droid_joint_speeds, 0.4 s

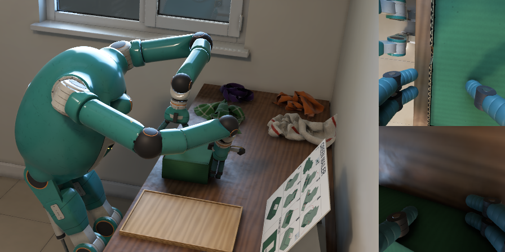R joints 91 44 -63 79 -77 79 -51, 531 -37 861, -18 40 -90, 15 -89 -43, 56, tips 0 -38 145, 12 36 146, -12 36 146. L joints 121 41 -88 113 -76 73 99, 365 -19 917, -7 -5 -100, 100 7 -7, 56, tips 0 37 145, 12 -36 147, -12 -36 146. Torso joints 425. Base. Camera 771 -1723 1787, -18 89 -41, 97 23 7

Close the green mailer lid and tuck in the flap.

[0.13, 0.13, 0.08, -0.05, 0.04, 0.05, 0.23, 0.66, 0.000, 0.022, 0.000, 0.000, -0.023, 0.000, 0.000, -0.016, 0.000, 0.06, 0.17, 0.16, -0.01, 0.18, 0.20, -0.51, 0.75, 0.000, -0.025, -0.001, 0.000, 0.028, -0.002, 0.000, 0.027, 0.000, 0.000, 0.000, 0.000, 0.000]
